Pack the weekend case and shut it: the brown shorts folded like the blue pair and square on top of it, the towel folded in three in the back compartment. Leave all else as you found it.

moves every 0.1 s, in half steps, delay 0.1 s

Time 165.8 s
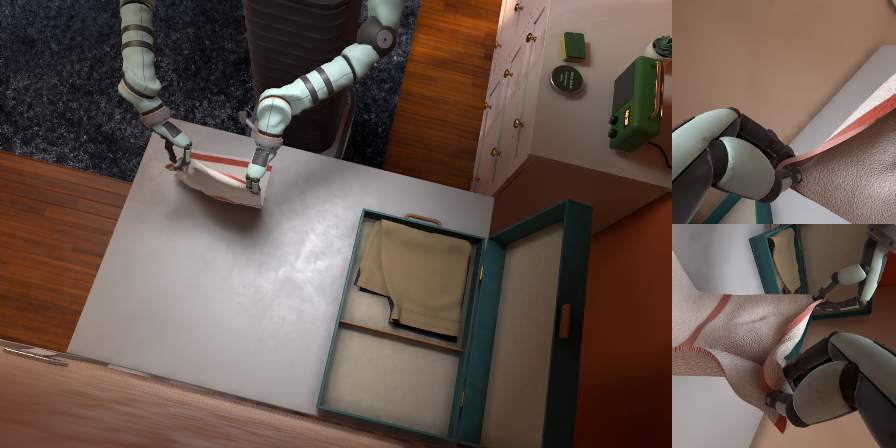C572 R418804389481582446594499465000t514538602i518549606m504545605e399757490 L467804376494597475525526593000t513462603i518453606m503457603e536758452

hold
hold
R501500503
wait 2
Re493500496 Le505498491
Re490504497 L502500501e506504490
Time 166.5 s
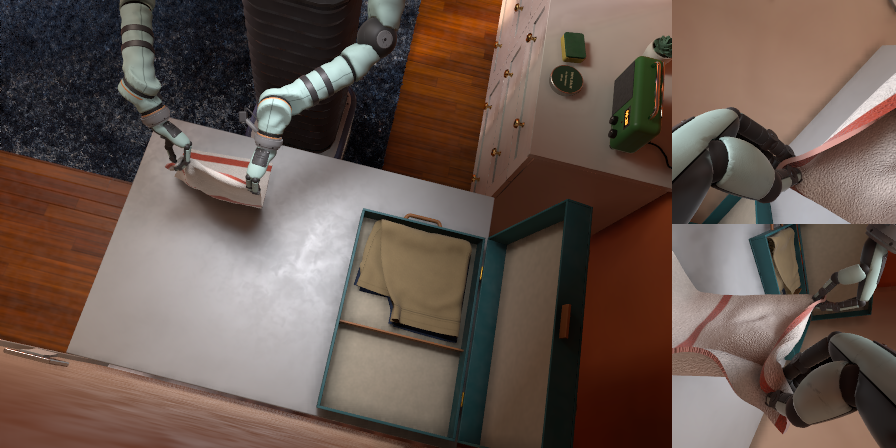C572 R418804389481582446594499465000t514538602i518550606m504545605e399757491 L467804376494597475525526593000t513462603i518453606m503457603e536758452

Re490508497 Le505510491
Re490508497 Le504510493
R501498503e490508497 Le505512491
Re489510495 Le507516492
R502498501e487514494 L502498501e506518490
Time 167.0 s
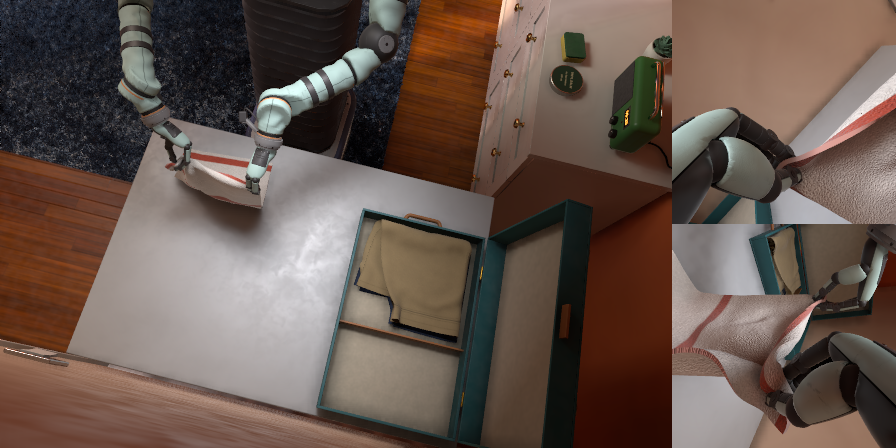C572 R418804389480582446594499465000t514538602i518550606m504545605e396761491 L467804376494597475525526593000t513462603i518453606m503457603e538763450

Re487516494 Le506520490
Re484516495 Le506522490
Re484516495 Le507524488
Re485520493 Le506526487
R501498503e484520492 Le504528486
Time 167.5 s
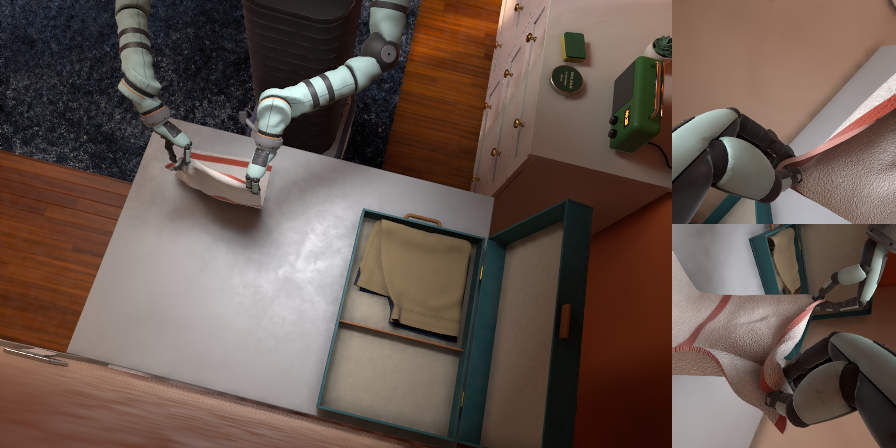C572 R418804389480582446594499465000t514538602i518549606m504545605e393766491 L467804376494597475525526593000t513462603i518453606m503457603e540769448

Re482520491 Le504528486
Re485520491 Le502528485
Re486520489 Le502528485
Re486518489 L503498502e500528484
Re486518489 Le499528486
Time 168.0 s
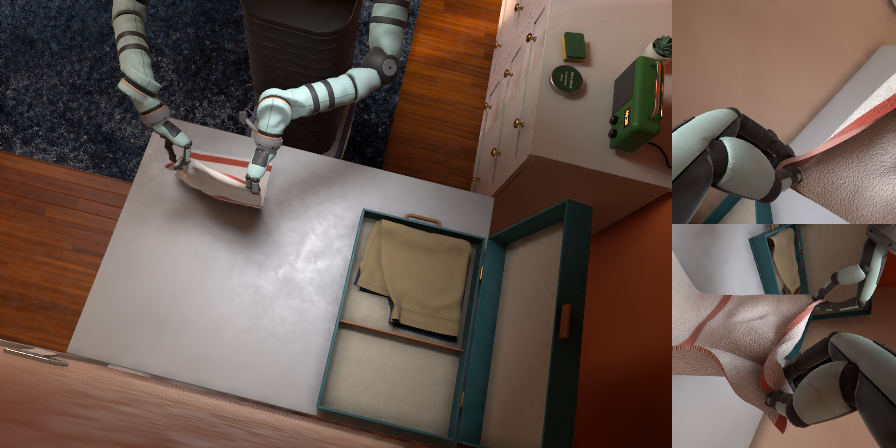C572 R418804389480582446594499465000t514538602i518549606m504545605e388774490 L467804376494597475525526593000t513462603i518453606m503457603e541778445

Re487518487 Le498526485
Re487518487 Le496526484
Re487516487 Le494526482
Re488516486 L502500501e494526482
Re488516486 Le494526482
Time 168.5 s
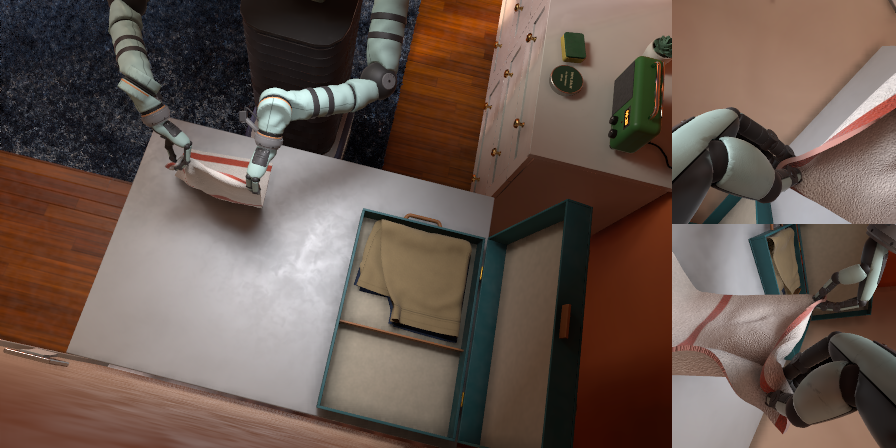C572 R418804389481582446594499465000t514538602i518549606m504545605e384781488 L467804376494597475525526593000t513462603i518453606m503457603e541787441

Re488518486 Le493526481
Re489516484 Le491528480
Re489518484 Le491528480
Re490516482 Le489526479
Re490516482 L502502501e488526481
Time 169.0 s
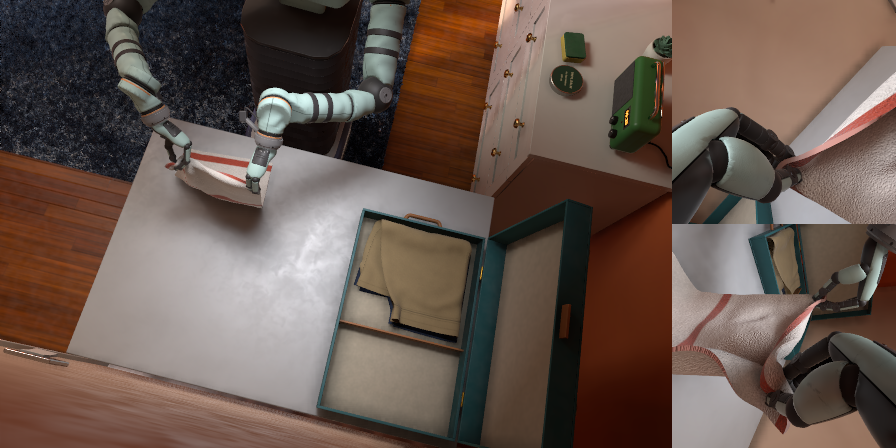C572 R418804389480582446594499465000t514538602i518549606m504545605e380787485 L467804376493597475525526593000t513462603i518453606m503457603e540796437

Re490514482 Le486526480
Re490516482 Le486526480
Re491516480 Le486526477
Re491516480 Le485526479
R502504501e493512481 L502502501e485520482
